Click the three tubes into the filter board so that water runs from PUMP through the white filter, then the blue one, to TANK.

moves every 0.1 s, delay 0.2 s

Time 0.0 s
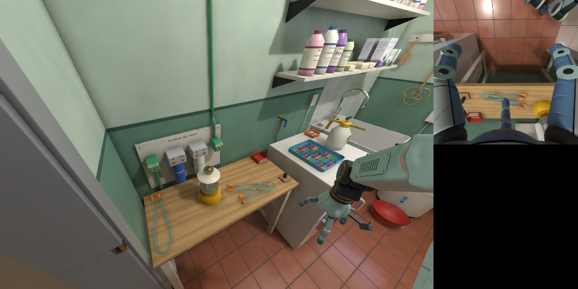C535 R603640323500600499400500503142t500418647i571541647m429541647e570521266

hold
B503500504
B510500515
B520500530
B531501544
B539502555
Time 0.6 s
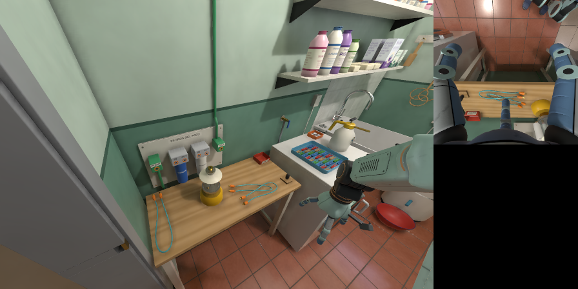C535 R603640324500600500400500503142t500418647i571541647m429541647e570521266

B545502564
B549502570
B550503572
B549503571
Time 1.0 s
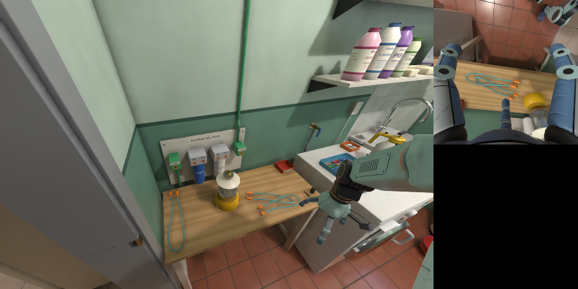C535 R603640324500600499400500503142t500418647i571541647m429541647e571521264

B547503567
B542502561
B534501550
B526501539
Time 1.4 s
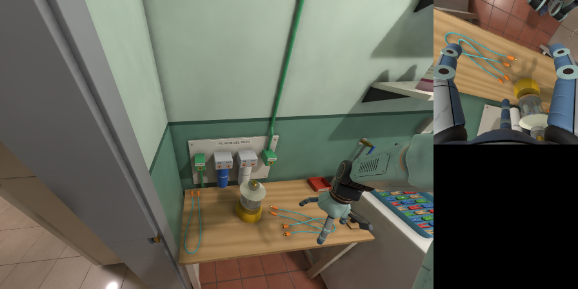C535 R603640323500600499400500503142t500418647i571541647m429541647e570521264

B517501524
B507500510
hold
hold
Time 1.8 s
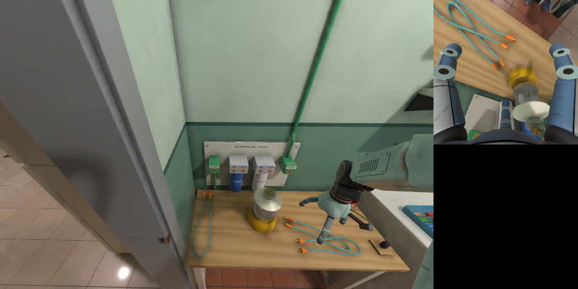C535 R603640323500600499400500503142t500418647i571541647m429541647e570521265

hold
hold
hold
hold
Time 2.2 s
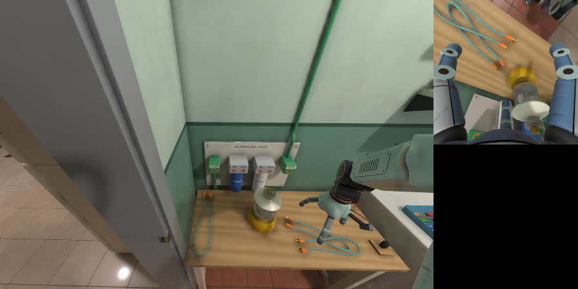C535 R603640324500600499400500503142t500418647i571541647m429541647e570521267

hold
R490493506504500500500t500512500i490494500m510494500
R477487512508500500500
R464484518510500500500t500511499i491495499m509495499
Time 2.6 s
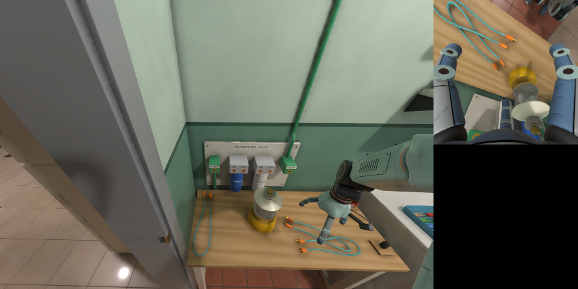C535 R603640324500600500400500503142t500419647i570541647m430541647e570521266

R456485523510500500500t500507499i491495499m509495499
R452485527510500500500t500506500i490495500m510495500
R449485529509500500500t500505500i490494500m510494500
R449486529509500501500t500506500i489494500m511494500
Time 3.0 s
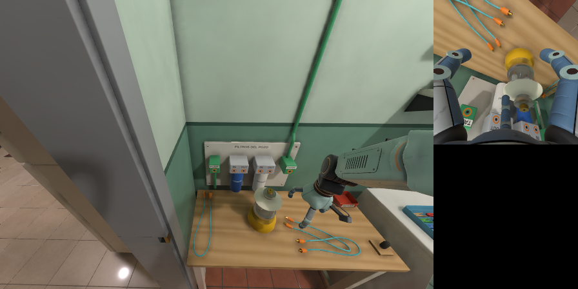C535 R586633333500599514400500503116t500433646i557533646m443533646e563518260

R449487529509500501500t500507500i490494500m510494500
R448488529509500501500t500508500i490494500m510494500
R448488529509500501500t500508500i490494500m510494500
R447488529509500501500t500509500i490494500m510494500
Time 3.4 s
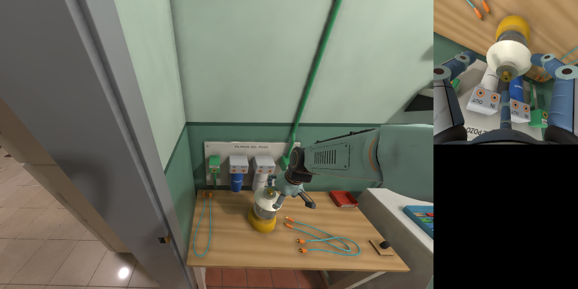C535 R564627346501596527400500503092t500441647i544526647m456526647e558517258

R448488529509500500500t500509500i490494500m510494500
R448488529509500500500t500510500i490494500m510494500
R448489529509500501500t500512500i489494500m511494500
R448489529509500501500t500512500i495497500m505497500
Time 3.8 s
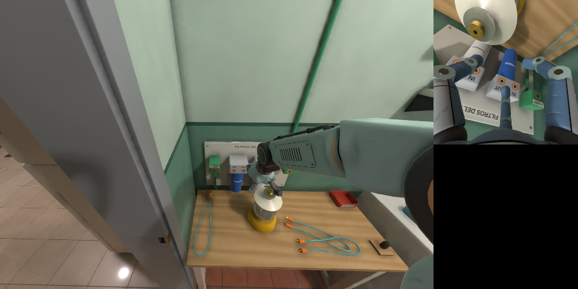C535 R542622359501592539400500503066t500452647i533519647m467519647e553518261

R449489529509500501500t500512500i495497500m505497500
R448489529510500500500t500512500
R448490529510500500500t500503499i493496498m507496498
R449490528510500500500t500504500i499499500m501499500
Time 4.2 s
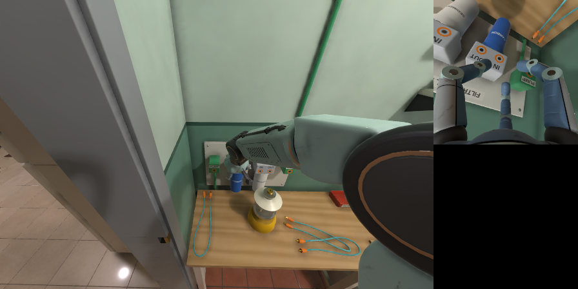C535 R519617372501586551400499504044t500467647i525514647m475514647e546521267

R451491527510500500500t500505499i494497498m506497498
R457492524510500501500t500511497i488493495m512493495
R464494520509500501500t500501501i502501501m498501501
R475496514508500500500t500497501
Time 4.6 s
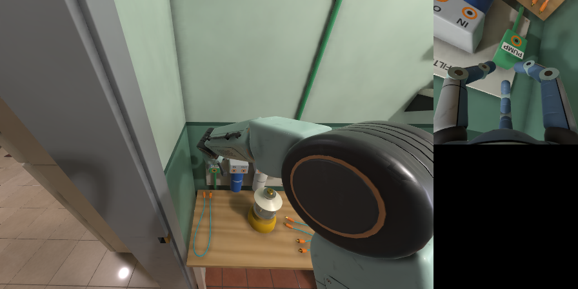C535 R497613384502578563400500504032t500474646i519511645m480511645e536527275

R485498509506499500500
R493499504504499500500
hold
hold
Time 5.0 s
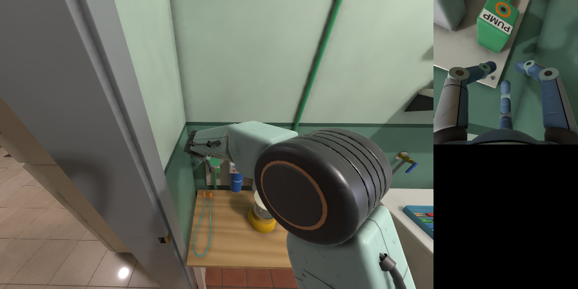C535 R488611390502571570400499503036t500473646i522513647m478513647e530531279

hold
hold
R500502500
R500506500e500506500
R500511499e500512499
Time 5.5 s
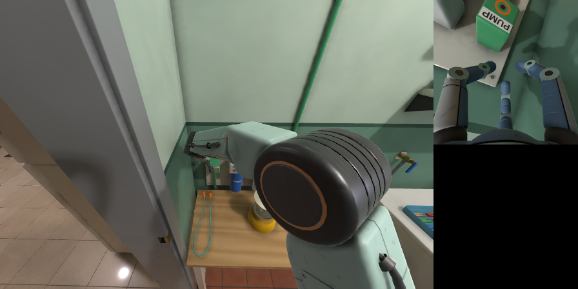C535 R487611390502571571400499503037t500473646i523513647m477513647e530531279

R500515498e501518499
R500516499e501521498
R500521500e501524499
R500524501e500525500
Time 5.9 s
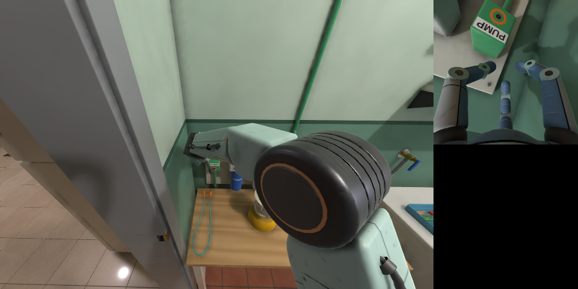C535 R487611389502571571400499503037t500473646i523513647m477513647e530530279

R500525501e500524501
R500528500e499524502
R498536500e499525504
R497544500t500496504e498526506
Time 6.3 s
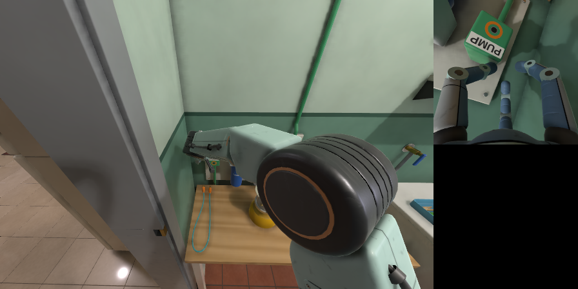C535 R487608390502569573400500503035t500476644i523513647m477513647e530531278

R497503503500500500500t500493506i501501500m499501500e501502499
Rt500491507
R498504506t500491505i501501500m499501500
Rt500499500
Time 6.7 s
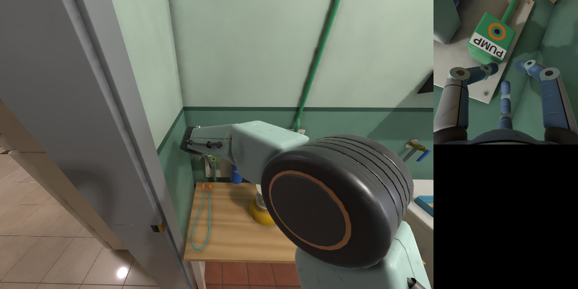C535 R488602389504567575400504502037t500474647i523513647m477513647e531532276

hold
Rt500494500i498499500m502499500
Rt500491500i496497501m504497501
Rt500490500
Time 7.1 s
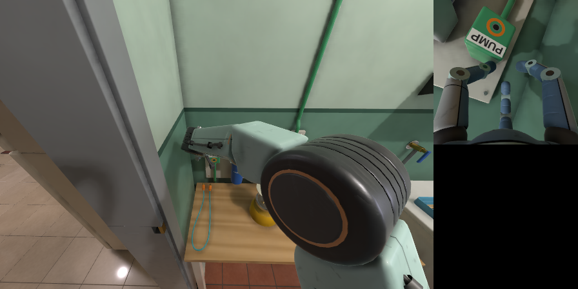C535 R488603390503567574400502502039t500473647i524514647m476514647e531531276

Rt500488501i496497501m504497501
R501505500t500484503i495497501m504498501
Rt500482503i494497500m505498501
Rt500482502i493496499m505497500
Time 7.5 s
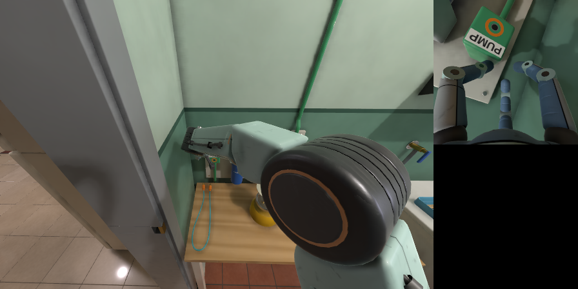C535 R488603390503567574400502502035t500468646i520511648m480511648e531531276

Rt500483502i492496498m506496499
Ri492496497m507496498
Ri492496497m506497498
Ri494496497
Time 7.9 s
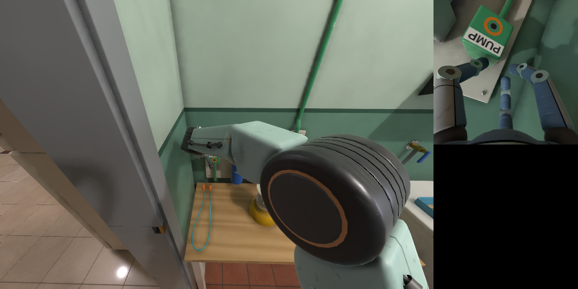C535 R487603390503567574400502502030t500460647i511507647m487508648e531531276

hold
hold
R507501492t500486501
R510498482
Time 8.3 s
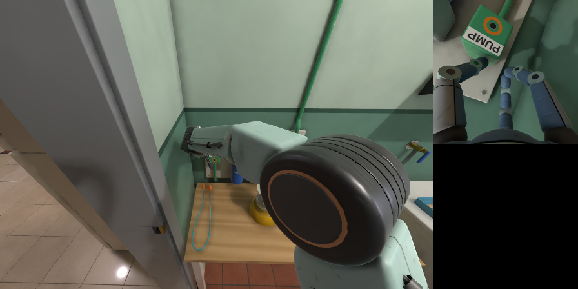C535 R487603390503567574400502502022t500459647i505503644m491505647e531531276

R509498473t500491500
R506499470t500495500
R504501473i499500500
R503502478
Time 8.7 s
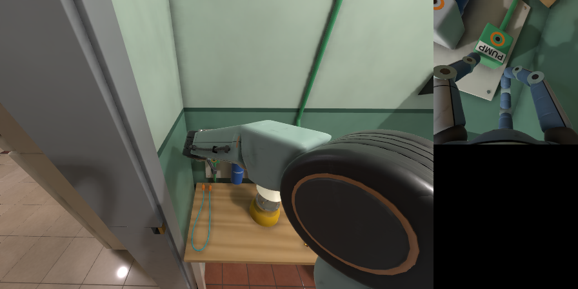C535 R490603381503567574400501503032t500445648i505502644m491505647e534527270

R502501488
hold
hold
hold
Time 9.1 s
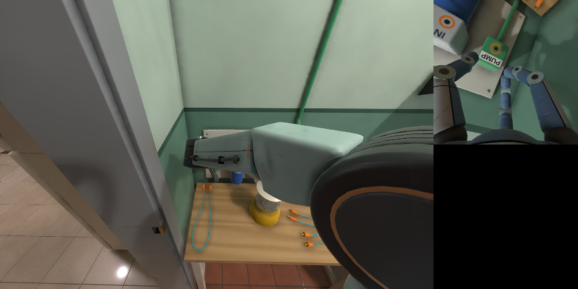C535 R491603373503567574400501503033t500443649i505502644m491505647e537523265

hold
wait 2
R501501500
hold
R500500500
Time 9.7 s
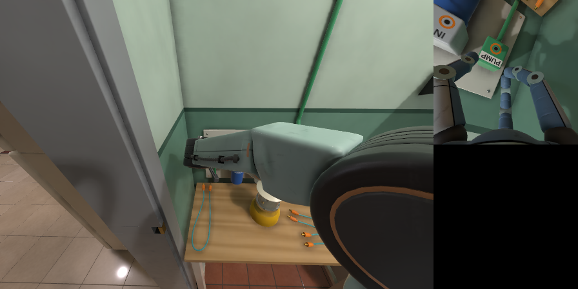C535 R491603373503568574400501503033t500443649i505502644m491505647e537523265

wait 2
R500501500
R500506500e500505501
R500512500e500511501
R500517500e500517501
